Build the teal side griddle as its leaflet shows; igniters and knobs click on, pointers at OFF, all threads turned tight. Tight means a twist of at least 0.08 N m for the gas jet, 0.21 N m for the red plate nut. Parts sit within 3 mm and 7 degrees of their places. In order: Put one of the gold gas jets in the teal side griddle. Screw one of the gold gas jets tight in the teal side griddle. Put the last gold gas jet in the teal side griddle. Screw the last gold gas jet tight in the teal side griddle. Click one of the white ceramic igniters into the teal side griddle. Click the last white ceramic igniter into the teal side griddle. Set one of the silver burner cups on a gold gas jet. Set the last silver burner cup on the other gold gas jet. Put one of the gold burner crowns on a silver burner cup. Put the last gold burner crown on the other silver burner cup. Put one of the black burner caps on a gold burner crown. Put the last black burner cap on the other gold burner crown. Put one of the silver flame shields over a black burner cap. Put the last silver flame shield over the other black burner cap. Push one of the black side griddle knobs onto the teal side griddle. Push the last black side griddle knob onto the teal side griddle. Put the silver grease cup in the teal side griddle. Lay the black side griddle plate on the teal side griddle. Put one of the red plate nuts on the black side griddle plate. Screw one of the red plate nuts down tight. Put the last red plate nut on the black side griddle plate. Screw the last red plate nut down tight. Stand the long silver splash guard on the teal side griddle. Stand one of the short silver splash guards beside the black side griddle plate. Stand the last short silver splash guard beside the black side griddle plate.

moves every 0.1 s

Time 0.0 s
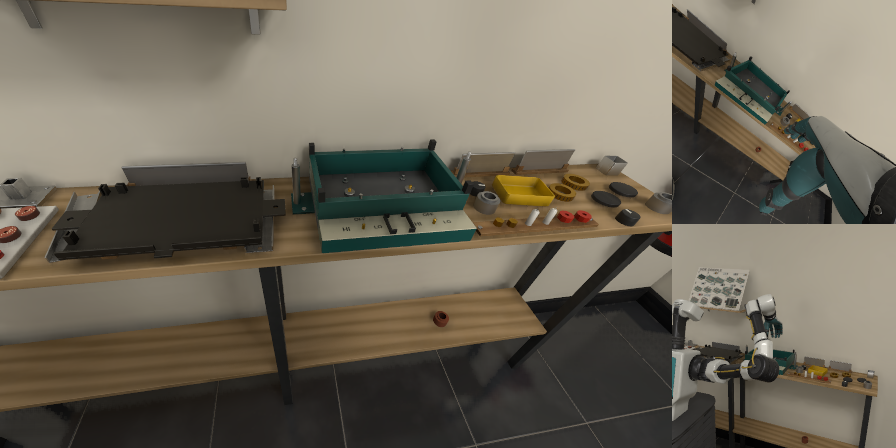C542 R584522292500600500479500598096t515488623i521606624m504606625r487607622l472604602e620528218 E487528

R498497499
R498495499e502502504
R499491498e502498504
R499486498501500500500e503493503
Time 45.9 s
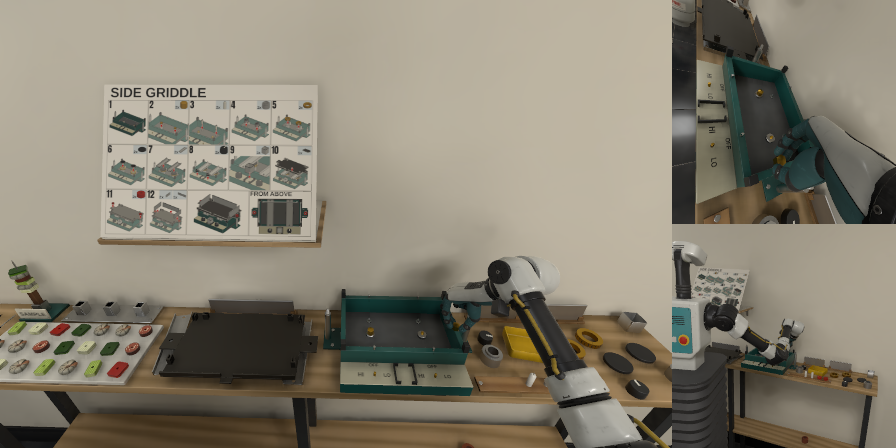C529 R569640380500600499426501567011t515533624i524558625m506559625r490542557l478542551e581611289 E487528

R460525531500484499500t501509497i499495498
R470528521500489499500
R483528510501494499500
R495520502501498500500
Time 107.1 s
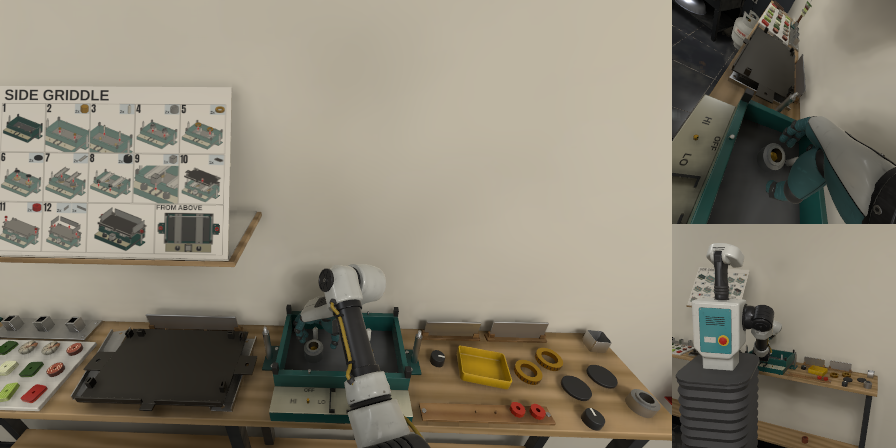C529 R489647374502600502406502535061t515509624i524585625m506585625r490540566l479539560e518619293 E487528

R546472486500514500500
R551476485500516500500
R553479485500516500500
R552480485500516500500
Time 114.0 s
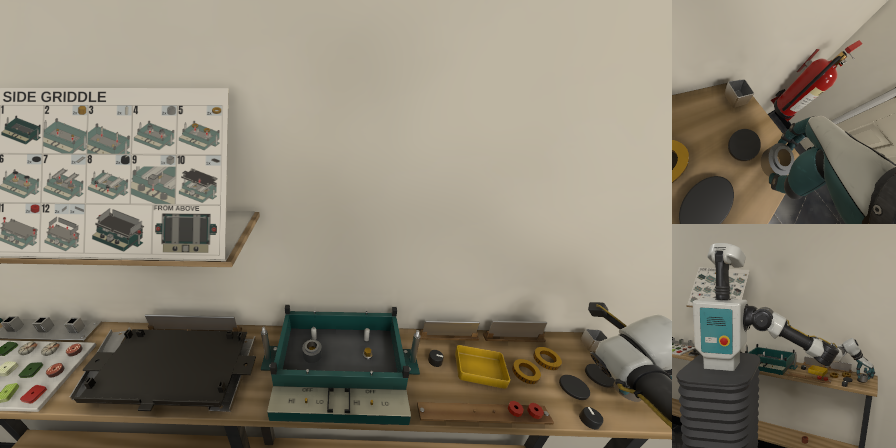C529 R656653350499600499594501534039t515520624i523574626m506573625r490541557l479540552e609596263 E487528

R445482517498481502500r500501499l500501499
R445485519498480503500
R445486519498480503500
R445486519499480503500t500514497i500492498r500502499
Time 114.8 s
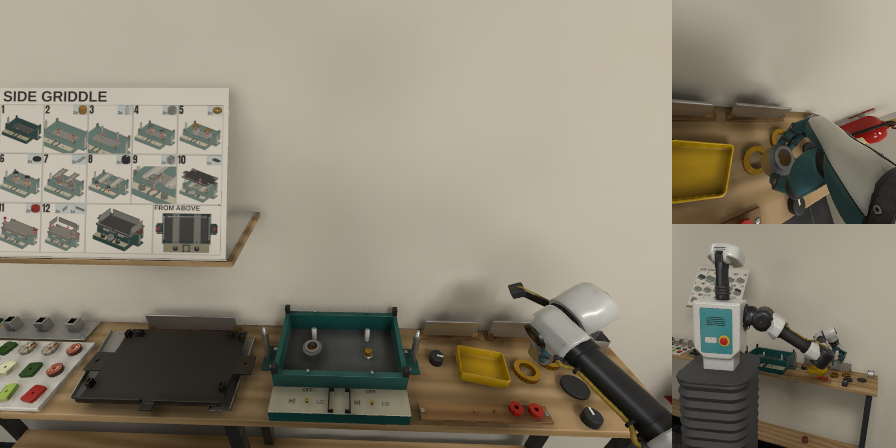C529 R613642364496600493562508578038t514520624i524574625m506573625r490543556l478541551e605602266 E487528

R446483514500480501500
R446482512501480501500
R448482510501480501500t502513498
R449481507501480500500
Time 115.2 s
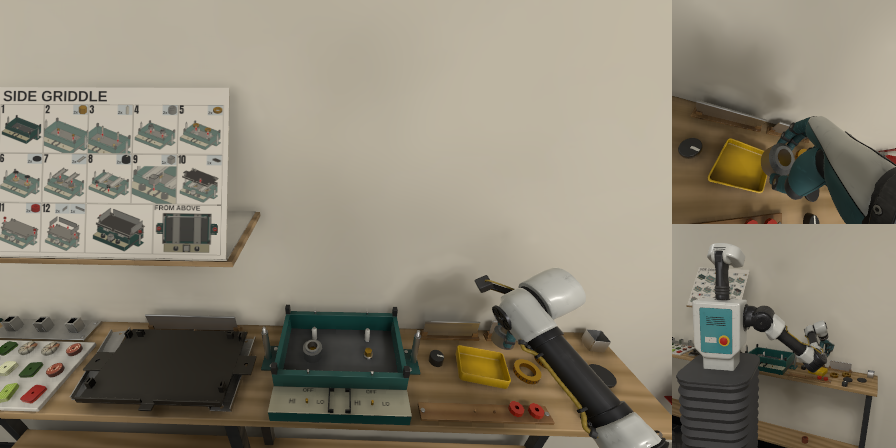C529 R592636369497600493538508592039t515520624i524574625m506573625r490543556l478541551e596610272 E487528

R449480504502480500500
R451480502503480500500
R452480500503480500500
R453483499503480500500
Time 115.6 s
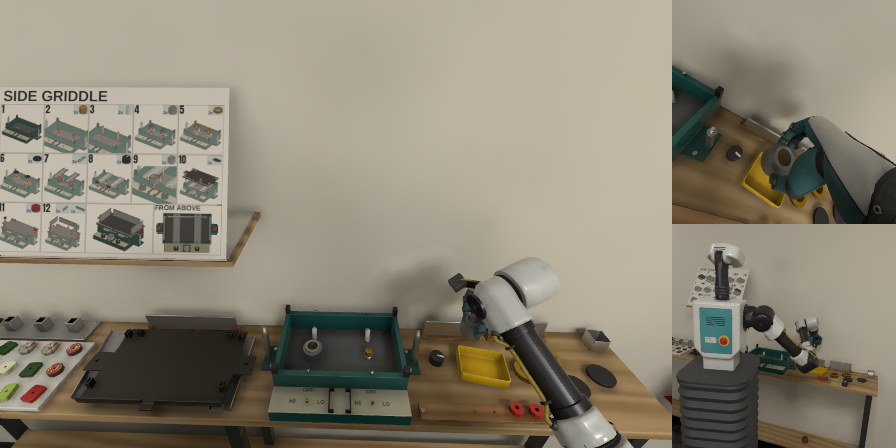C529 R573628370499600496511504599039t515520624i524574625m506573625r490543556l478541551e586616277 E487528

R453487499503480500500
R453492501503480500500
R454496502502480500500
R454502502502480500500
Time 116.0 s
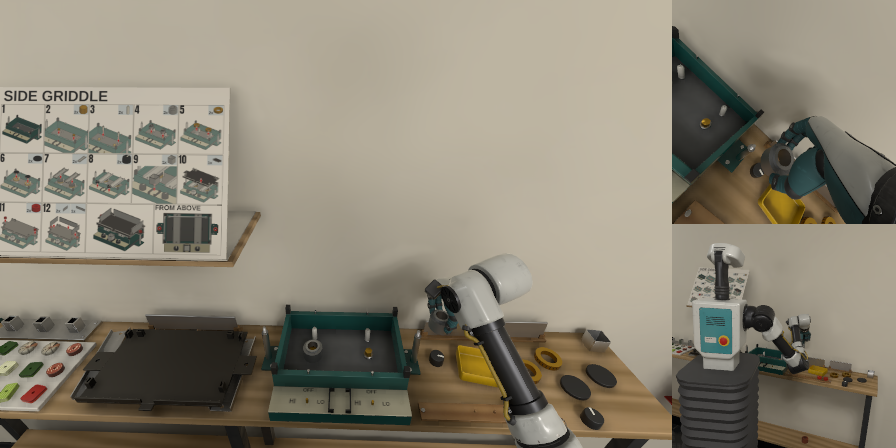C529 R555626371500600500483500598039t515520624i524574625m506573625r490543556l478541551e573622282 E487528

R454505503501480500500
R455509503501480500500
R455512504500480500500
R456515504500480500500
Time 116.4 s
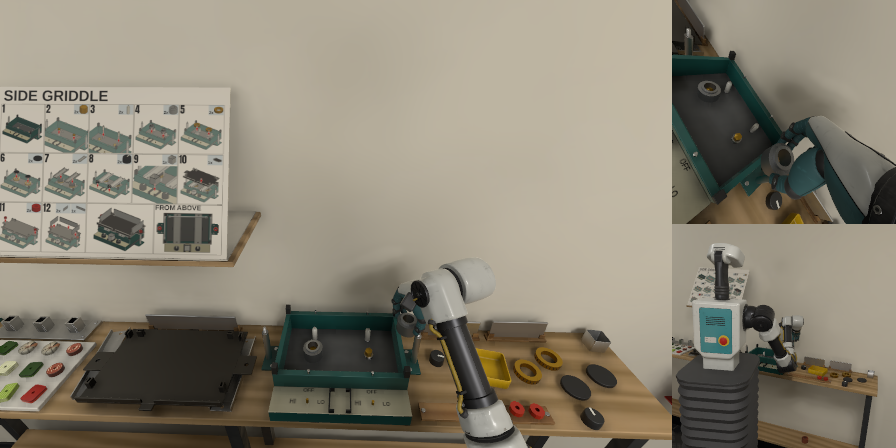C529 R537631373501600500456500590039t515520624i524574625m506573625r490543556l478541551e557626285 E487528

R455516504500480501500
R458521503500481501500
R462530503500483500500t503514498i498492499
R471535502501487500500
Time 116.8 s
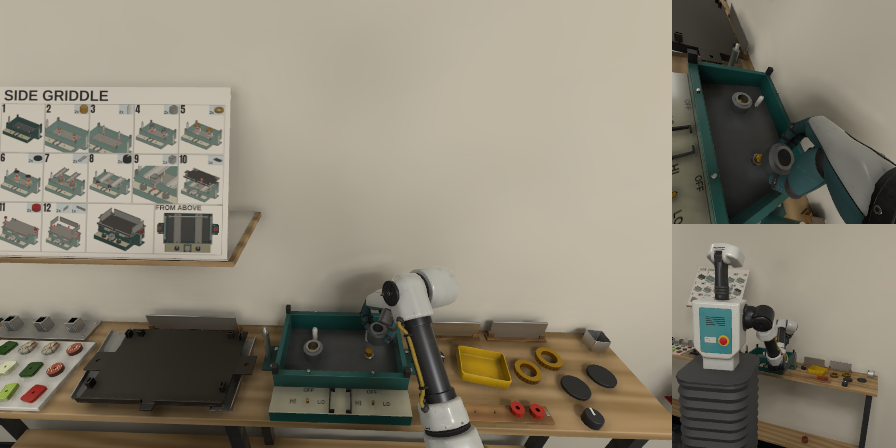C529 R521642375500600500435500576039t516520625i524574625m506573625r490543556l478541551e543627287 E487528

R484534501501493500500
R495524499
R499511498t500513497i499491498
R499502499
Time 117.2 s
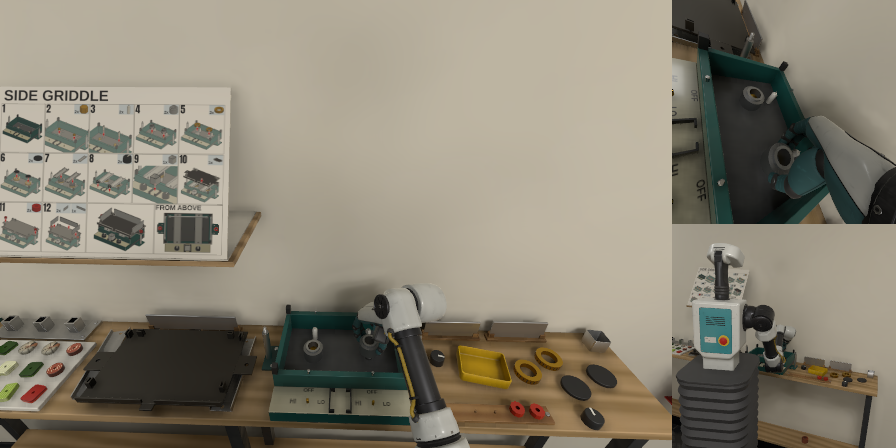C529 R519651375500600501432500573039t516520625i523574625m506573625r490543556l478541551e540629284 E487528

hold
hold
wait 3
R500498498
hold
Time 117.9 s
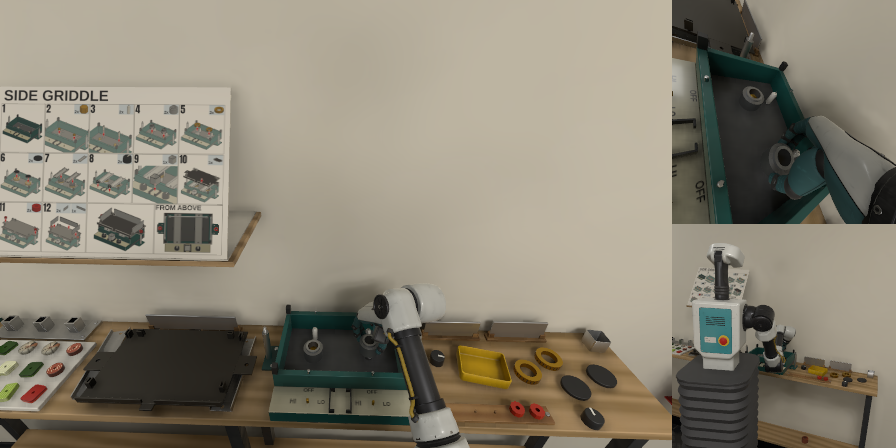C529 R519651375500600501432499573039t516520624i523574625m506573625r490543556l478541551e540629284 E487528

hold
R500498499
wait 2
Rt500513498
R499499500500500499500
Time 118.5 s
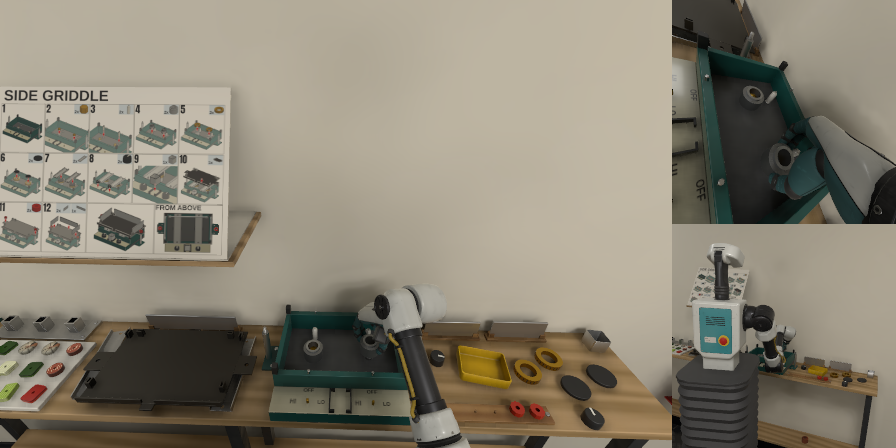C529 R519651375500600501432500574039t515520624i523574625m506573625r490543556l478541551e540629284 E487528

R499500500
R499502500500499499500
R499503499
R499504499
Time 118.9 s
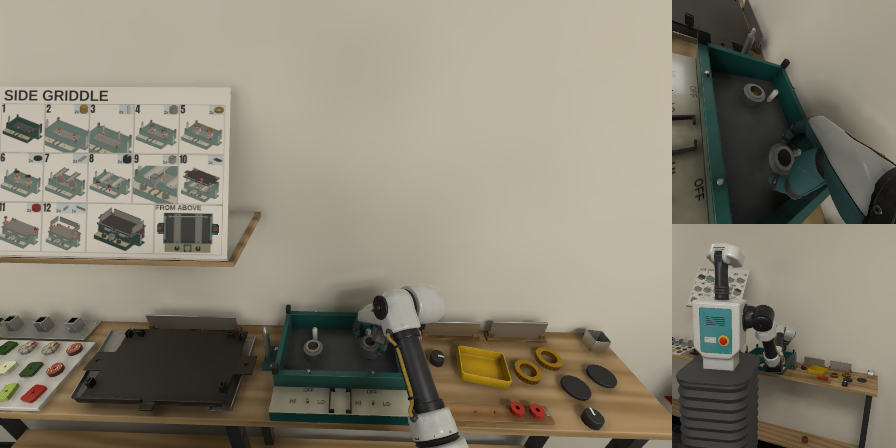C529 R519653375501600501432500573039t515520624i523574625m506573625r490543556l478541551e540629284 E487528

R499504498
R499504499
R499504499
R500504499
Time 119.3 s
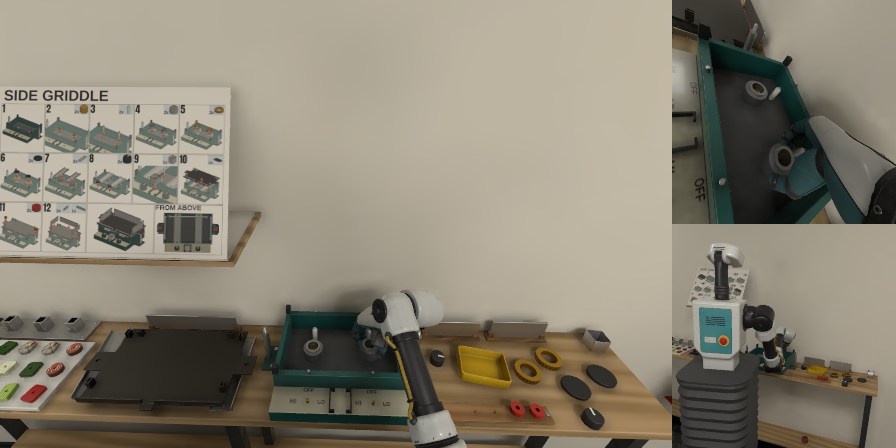C529 R519655375501600501432500573039t515520624i523574625m506573625r490543556l478541551e540629283 E487528

R500504499
R500504499
R499505499
R499505498
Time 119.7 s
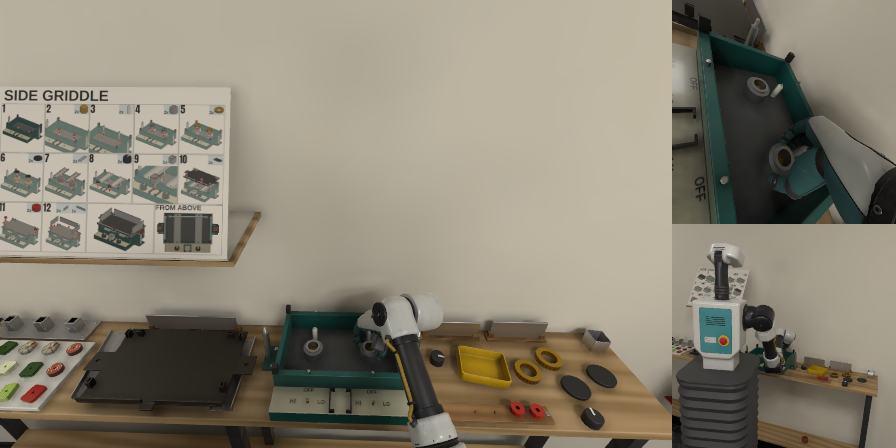C529 R519658375501600501432500573039t515520624i523574625m506573625r490543556l478541551e540630283 E487528

R499503498
hold
R499498499
hold
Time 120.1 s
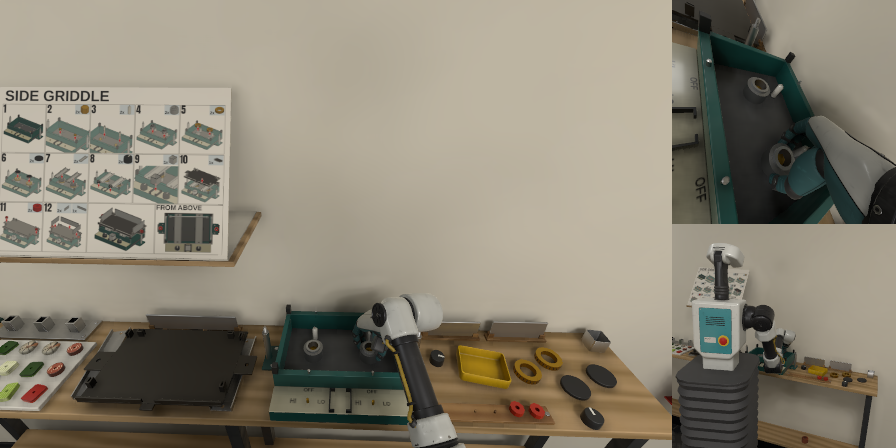C529 R519658376501600501432500573039t515520624i523574625m506573625r490543556l478541551e540630283 E487528

hold
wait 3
Rt500508499i500496500m500497500
Rt500501500i500499500m500499500
Rt500498500i500502500m500502500
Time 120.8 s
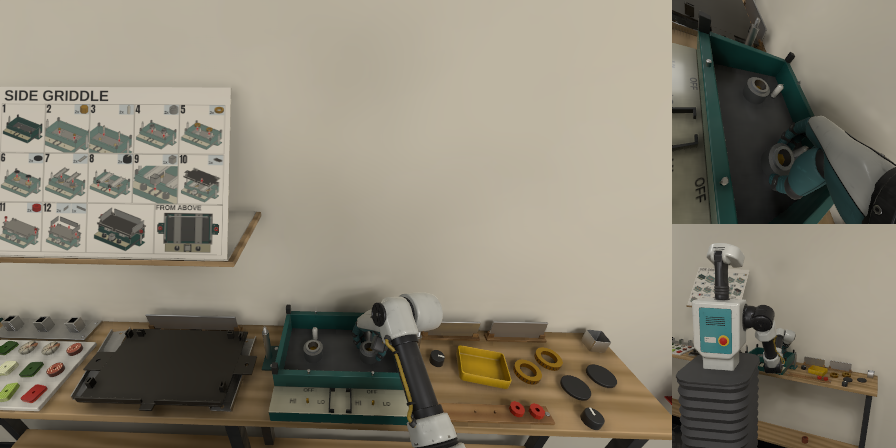C529 R519658375501600501432500573040t515518625i524574625m506573625r490543556l478541551e540630283 E487528

Rt500496500i500504500m500504500
R500499499t500491500i500509500m500510500r500499502l500499502
Rm500509500r500498504l500499503
Rr500497505
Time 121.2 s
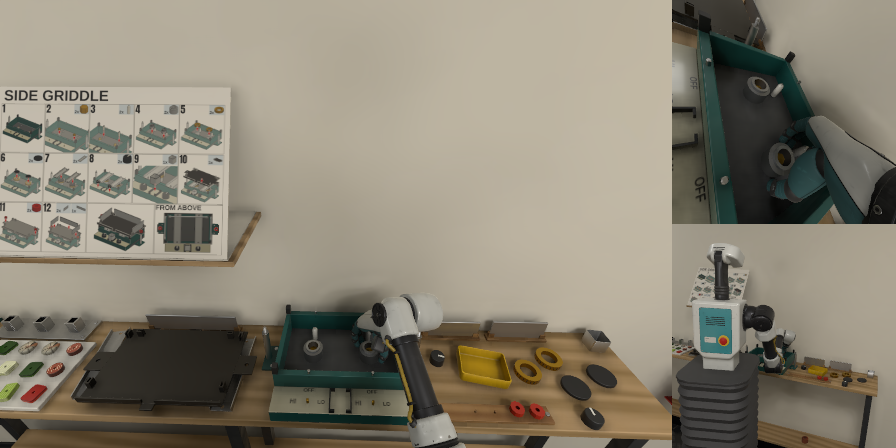C529 R519658375501600501432500573058t514510625i524583625m506583625r490541559l478540553e540630283 E487528

Rt500499500r500499506l501499505
hold
Rr500500504l501499504
Rl500500502
hold
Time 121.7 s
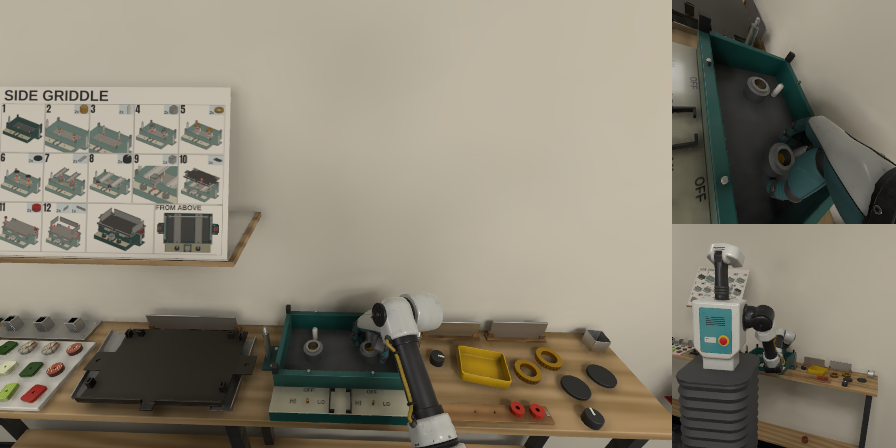C529 R519658375501600501432500573059t514510625i524584625m506584625r490540565l479539559e540630283 E487528

Rr500500501l500500501
R499496498t501495500i500505500m500505500
R500485498t501494500i500507500m500506500
R501471499501501500500m500505500
R509458499501502500500
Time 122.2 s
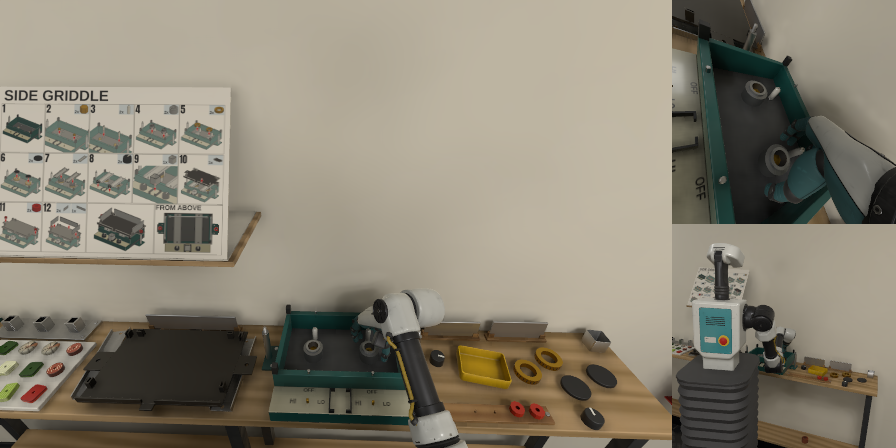C529 R520653375501600501432500573070t515505625i524590625m506589625r490540566l479539560e540629284 E487528

R519454497500503500500
R533460496500505500500t500499500
R544473495500507500500
R553487494499508500500
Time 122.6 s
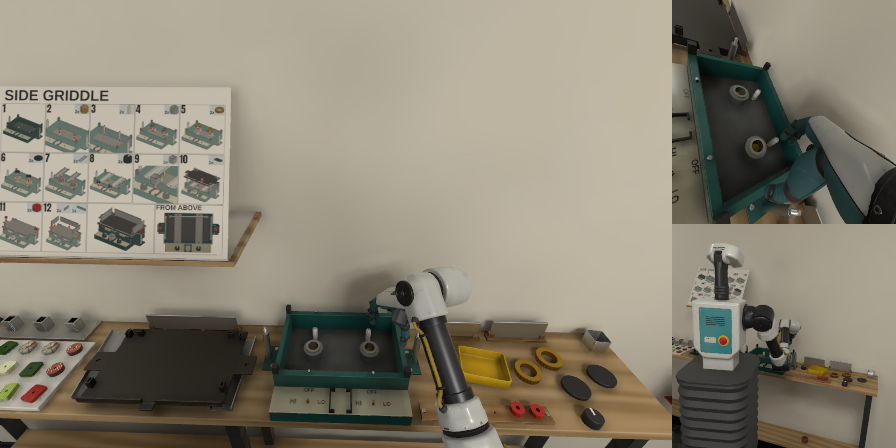C529 R532638374501600502437500578072t515503625i524590625m506590625r490540566l479539560e553627286 E487528

R556495493499509500500
R556501493500509500500
R555503494500509500500
R555505494500509501500
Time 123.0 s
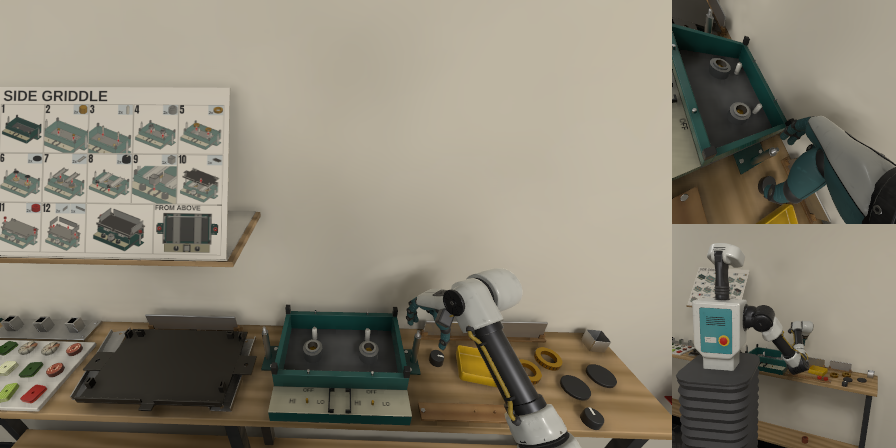C529 R554638372501600501447500585072t515503625i524590625m506590625r490540566l479539560e577621280 E487528

R554507494500509501500
R554510493500509500500
R554512494500509500500
R553513494500508500500
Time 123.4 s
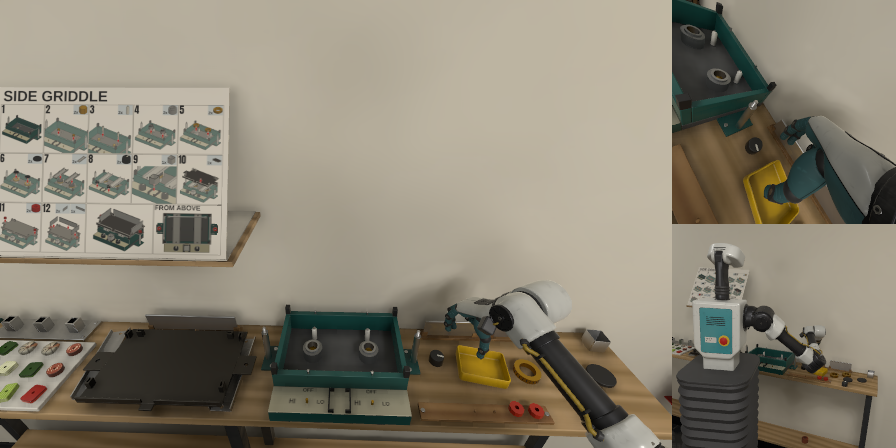C529 R576642370500600500458500591072t515503625i524590625m506590625r490540566l479539560e597610270 E487528

R553516494500508500500
R552517494500508500500
R552519494500509500500
R551519494500509500500
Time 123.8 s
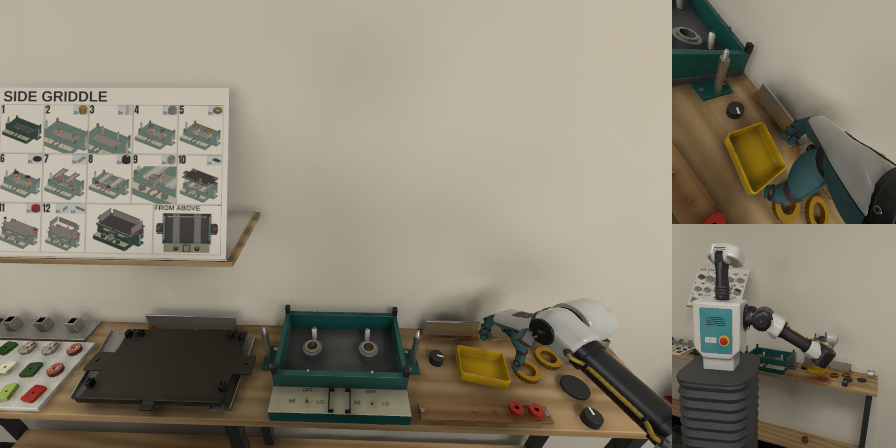C529 R597650368500600500469500595072t515503625i524590625m506590625r490540566l479539560e607599265 E487528

R549519495500508500500
R538518496500506500500
R524517497501504499500
R511512498
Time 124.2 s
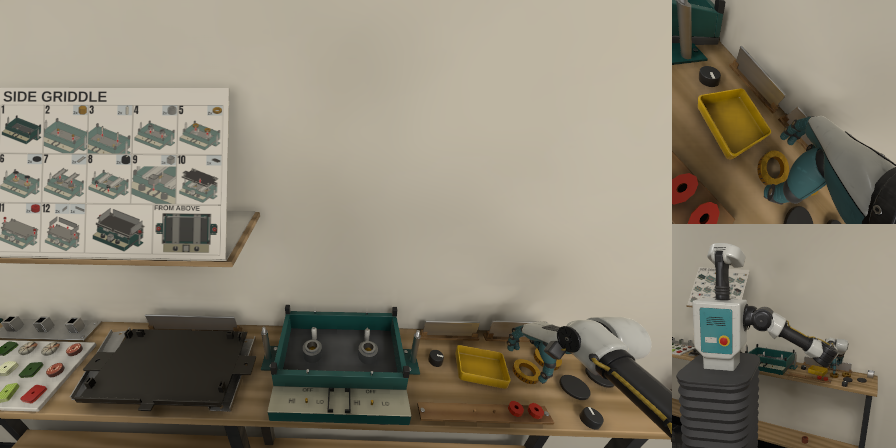C529 R613658366499600500477500597072t515503625i524590625m506590625r490540566l479539560e608598264 E487528

R503505498500501499500
hold
R499499499
hold
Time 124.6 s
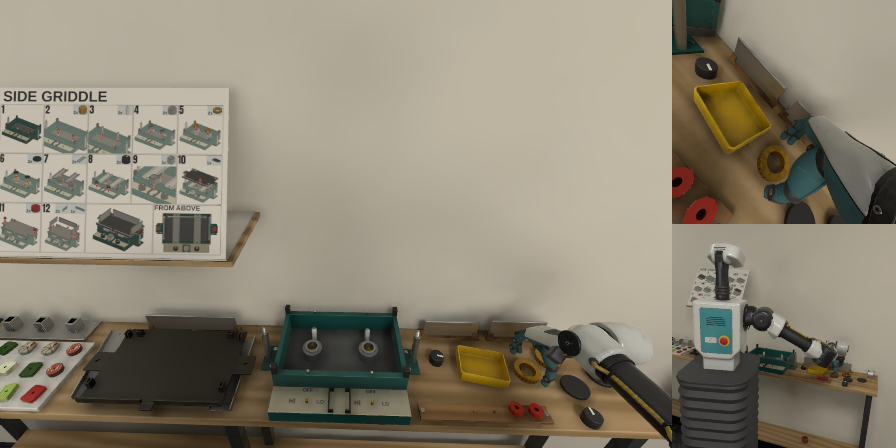C529 R614660366500600500478500598072t515503625i524590625m506590625r490540566l479539560e607599264 E487528

hold
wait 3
R498498500
hold
hold
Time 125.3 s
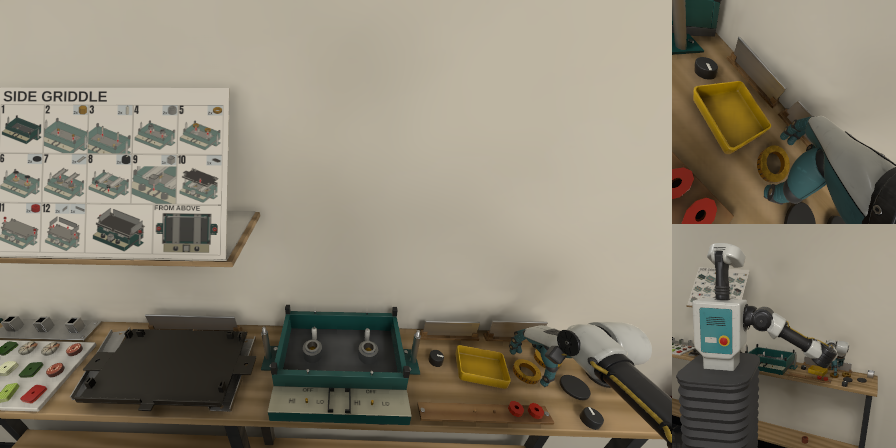C529 R614660366500600500478500598072t515503625i524590625m506590625r490540566l479539560e607599264 E487528

hold
R499503500
R499508501t500505500i500494500m500494500
R498511501t500511500i500488500m500488500
R498510500i500488500m500488500
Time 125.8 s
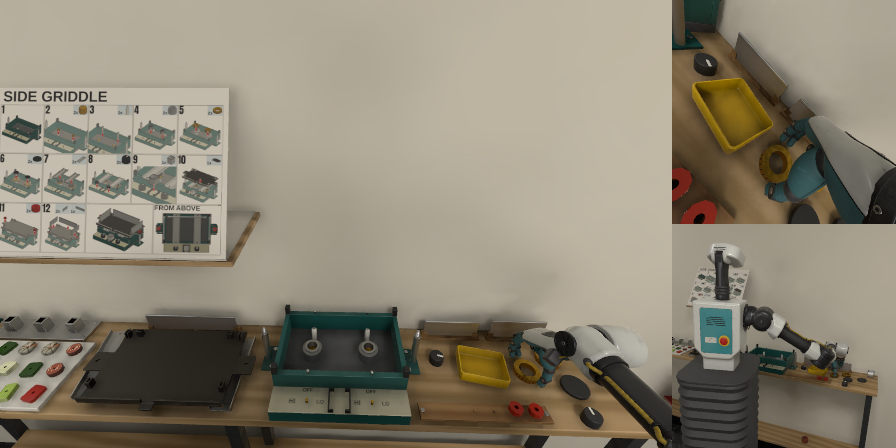C529 R614663367500600500478500598061t515508625i524584625m506584625r490540566l479539560e605602265 E487528

Rt500510500i500494500m500495500
Rt500497500i500495500
Rt500501500i500499500m500498500
R499499499t500507499i499497500m500494499r500500498l500500498
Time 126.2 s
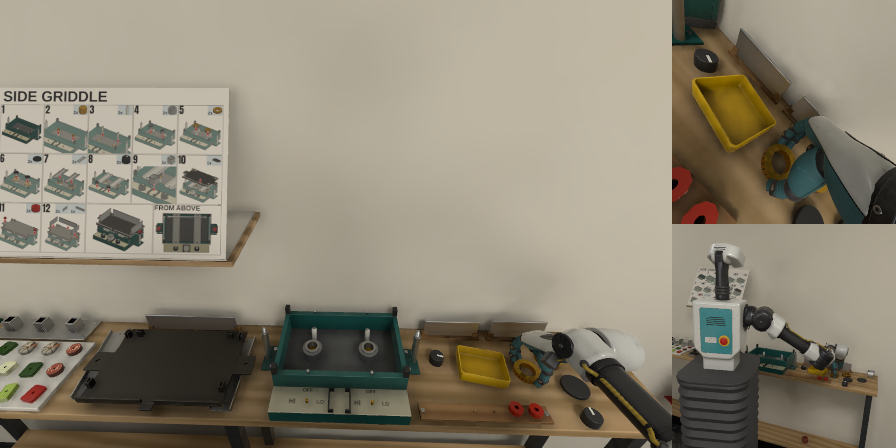C529 R614664367500600500478500598053t515510625i524577625m506579626r490540566l479539560e604603266 E487528

Rt501515498i499495499m500493498r500500497l501500497
hold
Rt501515498i500492499m500491498r500500497l501501497
Rt500515498r500500497
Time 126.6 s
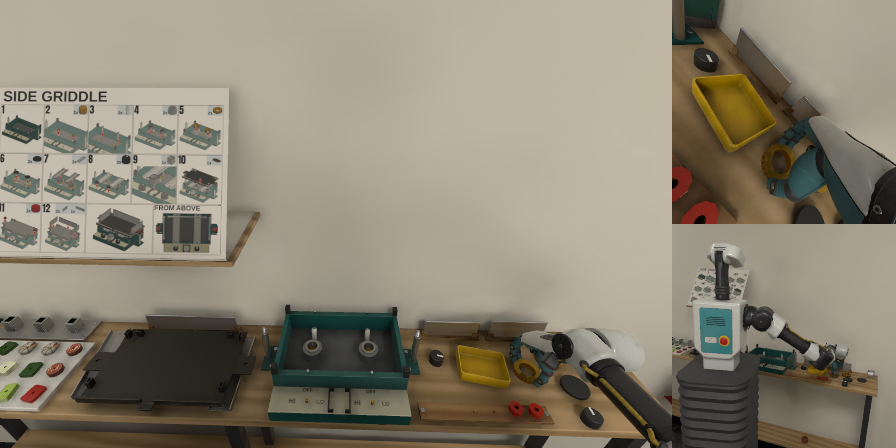C529 R614665367500600500478500598049t516513624i524576625m507578625r490540563l479539556e604603266 E487528

Rr500500497l500500498
R498490500i499493499r500500497l500500498
R496476500500499500500
R487464502500497500500r500501497l500501498
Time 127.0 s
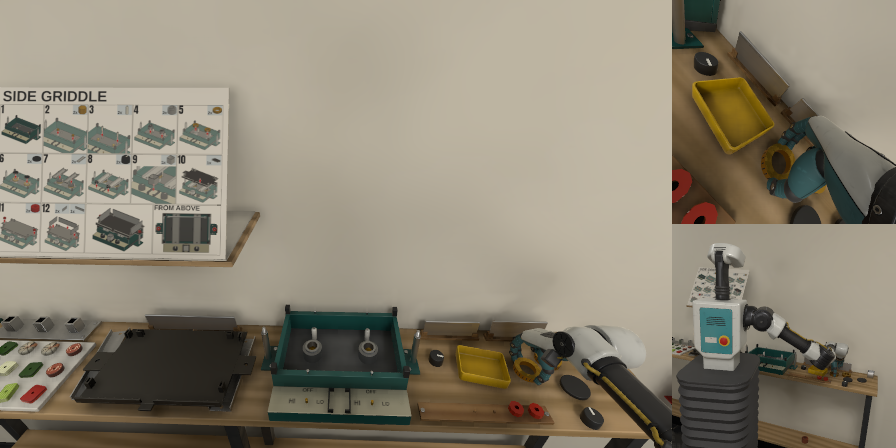C529 R614661367500600500478500597049t515513624i524576625m507578625r491540559l479540553e605601265 E487528

R472460504500495500500
R457464507500492500500
R448472509500490500500r499501499l500501499
R444478510499489500500
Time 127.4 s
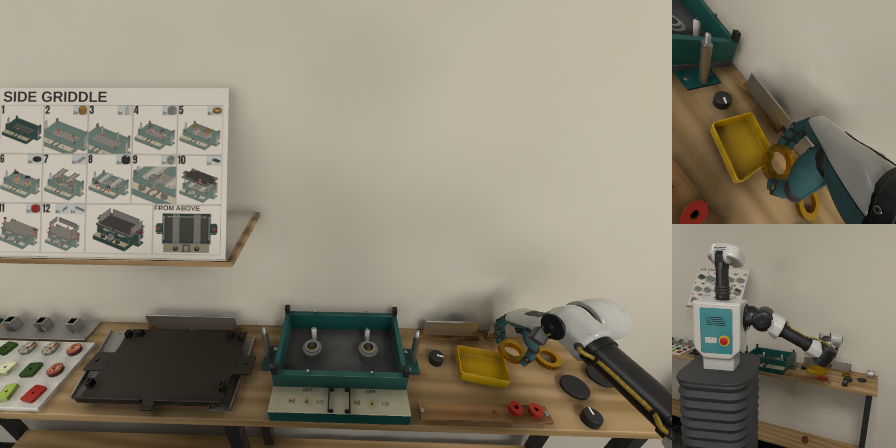C529 R599648370500600500468500595049t515513624i524576625m507578625r490541557l479541552e606599267 E487528

R444480510499489500500
R444479509500488500500r500501499
R445478506500487500500
R445477504500485500500
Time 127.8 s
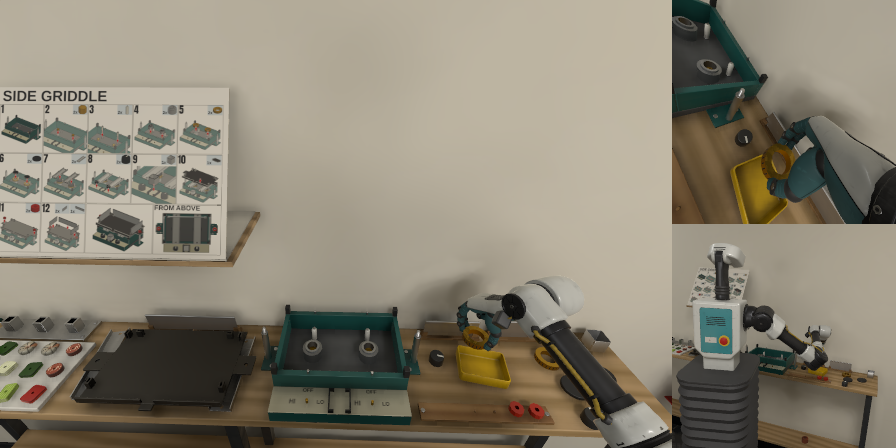C529 R577641373501600500453501588049t515513624i524576625m507578625r490542556l478542551e595609275 E487528

R445475504500484500500
R445477503500485500500
R444480502500486500500
R442486501500488500500
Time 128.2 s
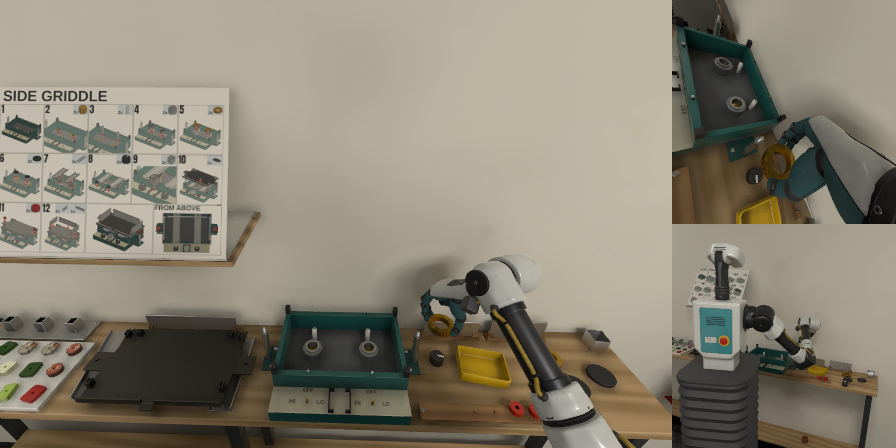C529 R556633375501600500436501577049t515513624i524576625m507578625r490542556l478542551e579616285 E487528

R441494500500491501500
R441503499
R443511499
R447520499501502500500
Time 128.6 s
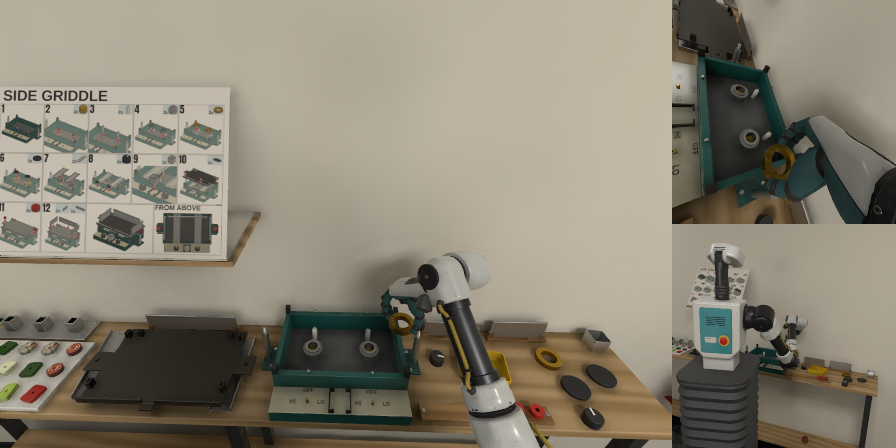C529 R533633375500600500430500571049t515513624i524576625m507578625r490542556l478542551e556623290 E487528

R451528498501503500500
R463532498
R479530498
R492523499
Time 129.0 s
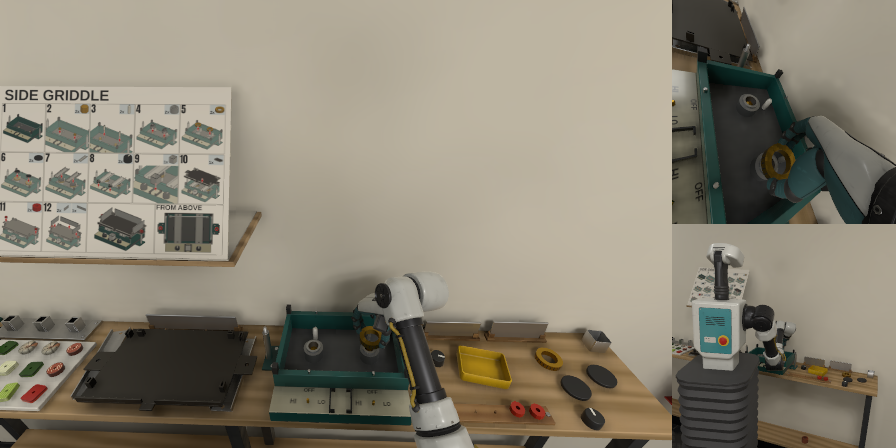C529 R519646375500600500432500573049t515513624i524576625m507578625r490542556l478542551e540628286 E487528

R498511499
R500502499
hold
hold
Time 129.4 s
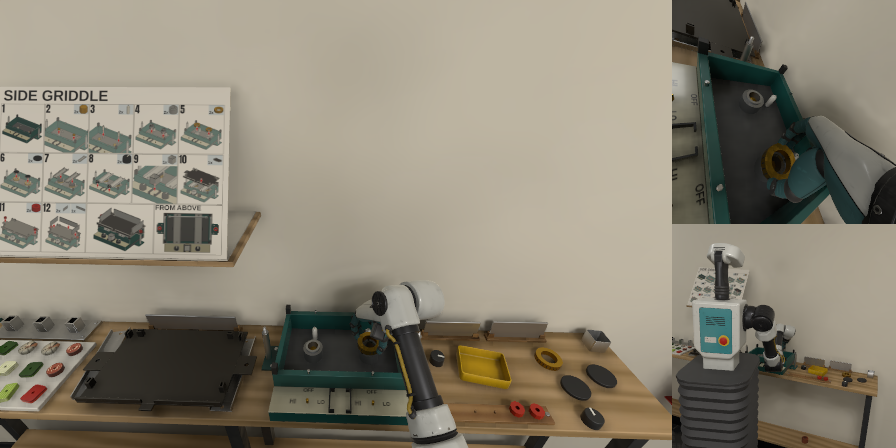C529 R518649375500600500432500573049t515513624i524576625m507578625r490542556l478542551e539629285 E487528

hold
R499498499499501500500
R500500499
R500501499498501501500
R500503498499500500500
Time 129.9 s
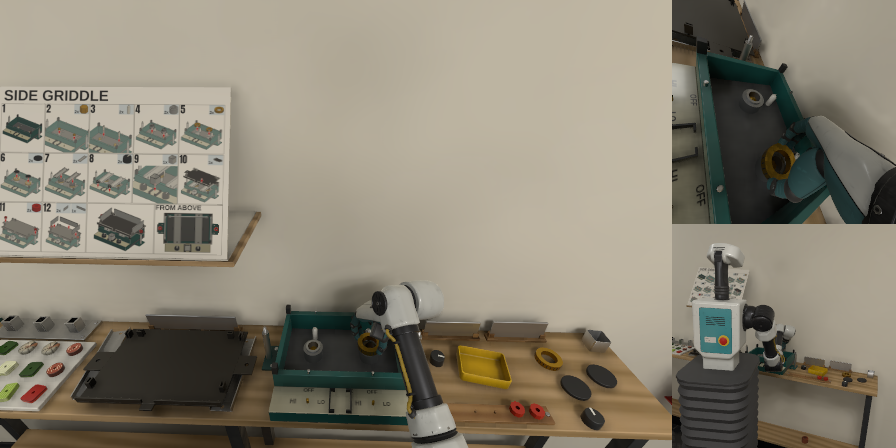C529 R518650375499600499432501574049t515513624i524576625m507578625r490542556l478542551e539628285 E487528

R499503499
R499504499
R499504499
R500504498
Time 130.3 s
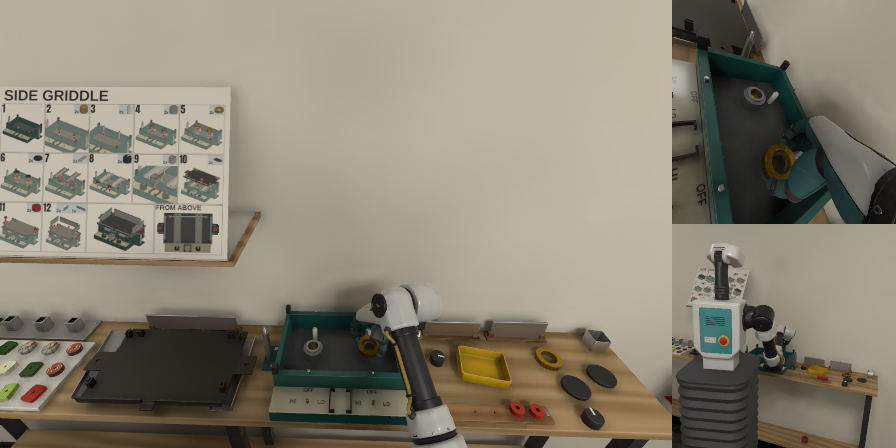C529 R518653375500600498432501574049t515513624i524576625m507578625r490542556l478542551e539629285 E487528

R499503499
hold
R499498499
hold
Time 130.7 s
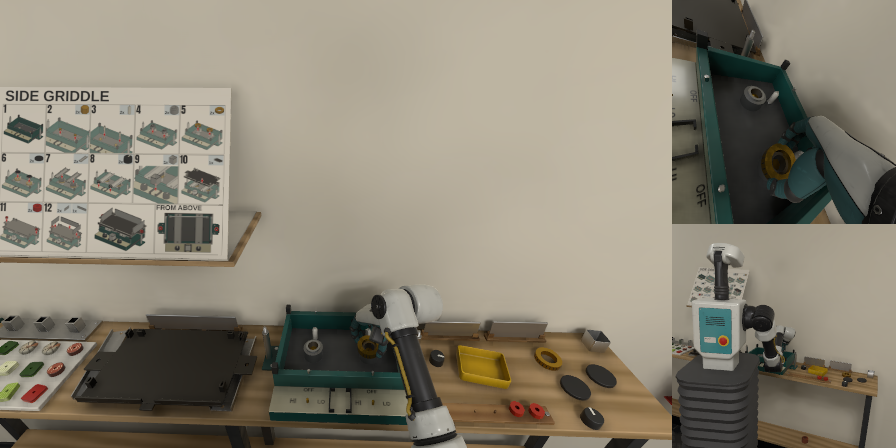C529 R518653375500600499432501574049t515512624i524576625m507578625r490542556l478542551e539629285 E487528

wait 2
R500498498
hold
Rt500510499i500496499m499494499
R499499499t500502500i500499500m500499500
Rt500498500i500501500m500501500
Rt500497500i500504500m500504500
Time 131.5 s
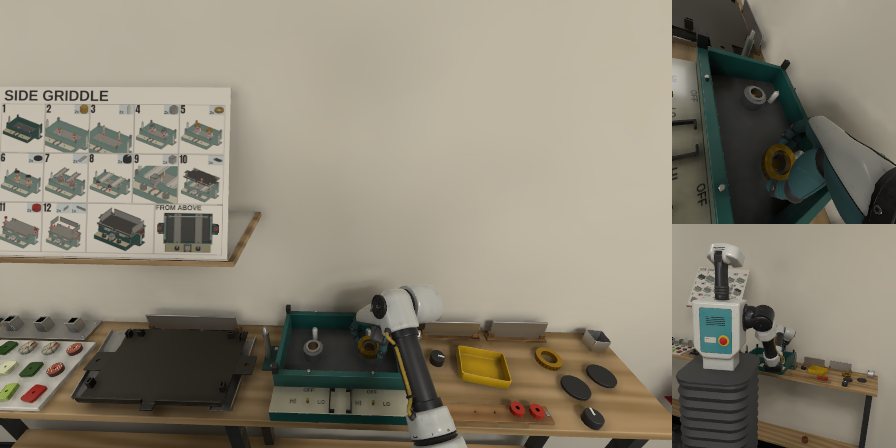C529 R518653375500600499432501574052t515511624i524576625m506579625r490542556l478542551e539629284 E487528

Rt500494500i500509500m500507500r500500501l500500501
Rt500492500i500511500m500509500r500500503
Rt500496500r500499503l501498505
Rr500498507l500499503
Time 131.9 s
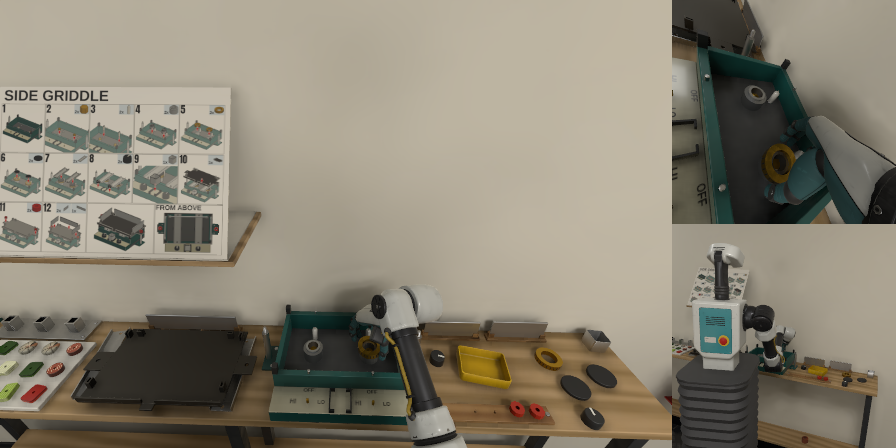C529 R518653375500600498432501574069t515504624i524587625m507588625r490542559l478541553e539629284 E487528

Rt500501500l501497504
Rr500500504l501498503
Rr500500502
Rr500500502
Rl500501501
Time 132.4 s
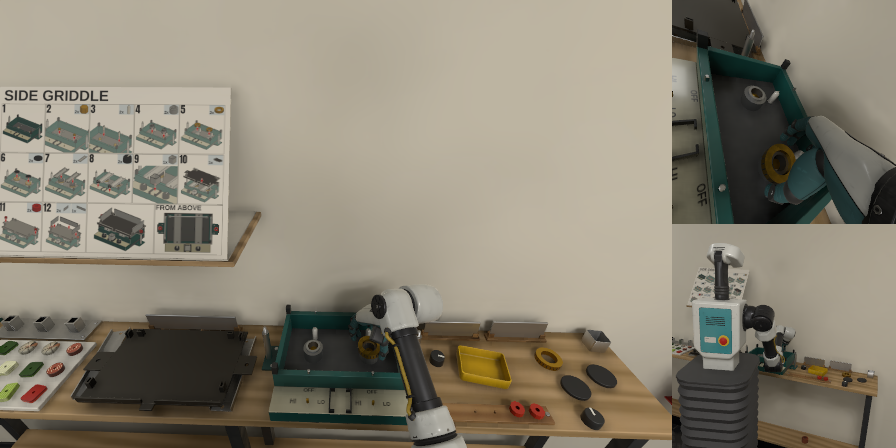C529 R518653375500600498432501574069t515505624i524588625m507589625r490540566l479539558e539629284 E487528

hold
Rl500501501
hold
R500498498
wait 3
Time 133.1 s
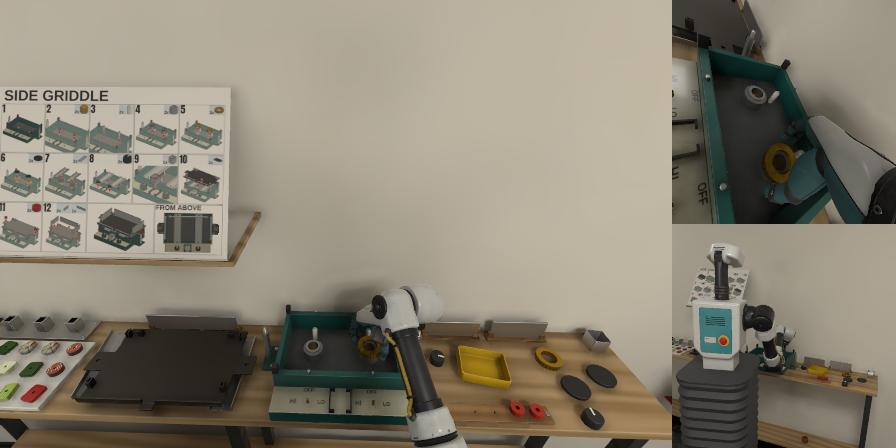C529 R518653375500600498432501574069t515505624i524588625m507589625r490540566l479539559e539629284 E487528

R503485499500502500500t500499500i500502500m500502500
R510473499500504500500
R526472500501510500500
R541482499500516500500
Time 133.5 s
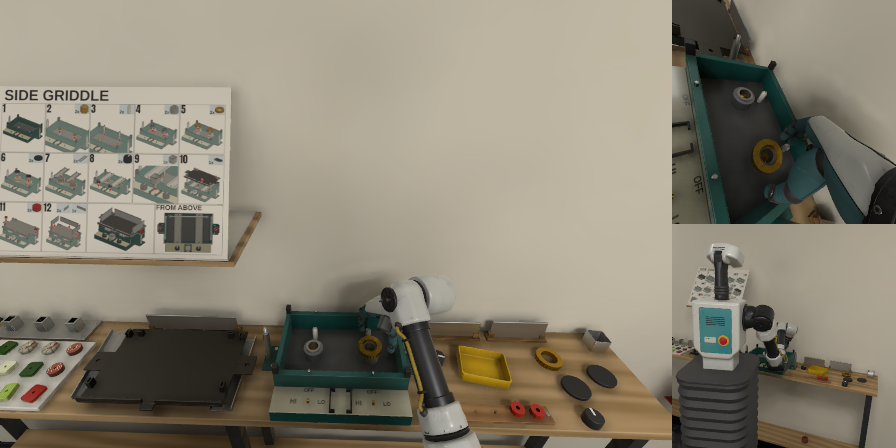C529 R525645375500600499440501580071t515504624i524590625m507590625r490540566l479539559e543628285 E487528

R549490499500519500500
R551492499500520500500
R550494499500520500500
R549495499500520499500
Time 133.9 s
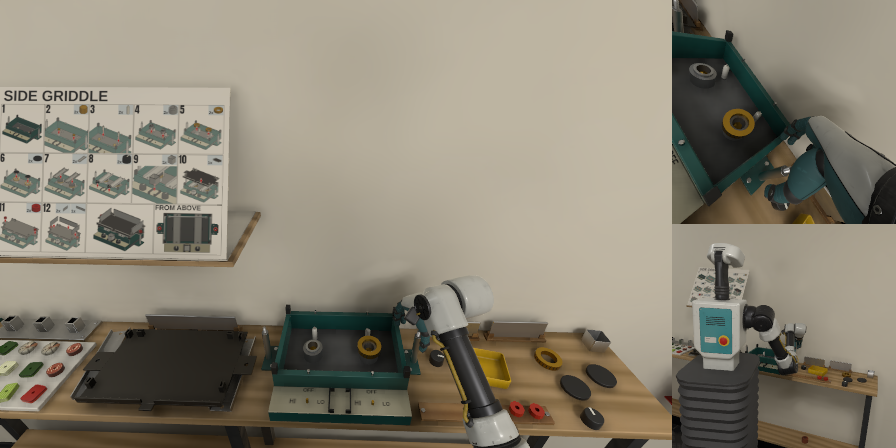C529 R545643375499600499464501593071t515504624i524590625m507590625r490540566l479539559e559627282 E487528

R550495499500520499500
R550496499500520499500
R551497499500520500500
R550499499501519500500
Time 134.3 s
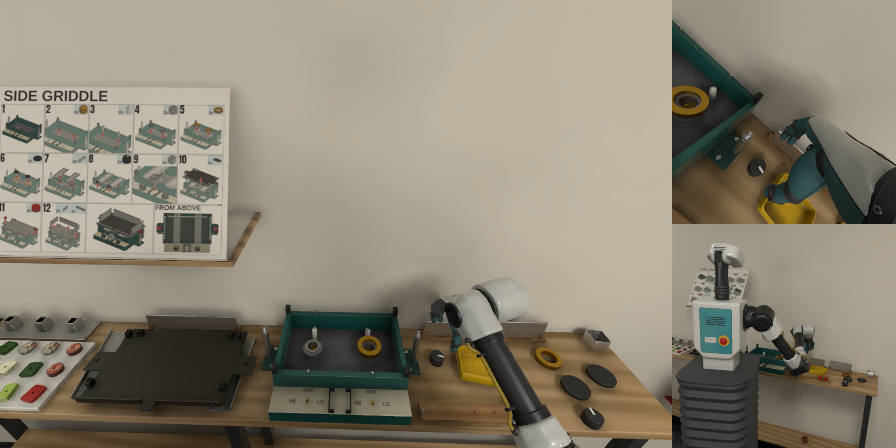C529 R566642375499600499491501600071t515504624i524590625m507590625r490540566l479539559e575623278 E487528

R550500499500519499500
R549501499500520499500
R549502499500520499500
R550504499501520499500
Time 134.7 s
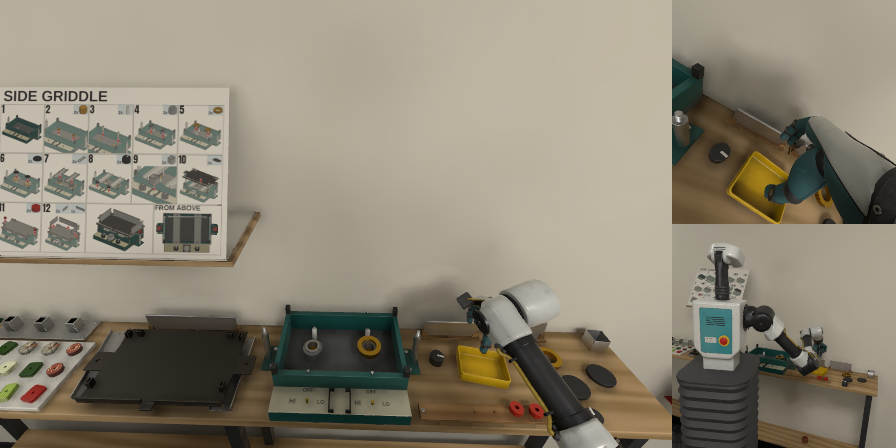C529 R586643375499600499518501598071t515504624i524590625m507590625r490540566l479539559e587617274 E487528

R551505499500520499500
R550507499500520499500
R549508499500520499500
R550509499500520499500
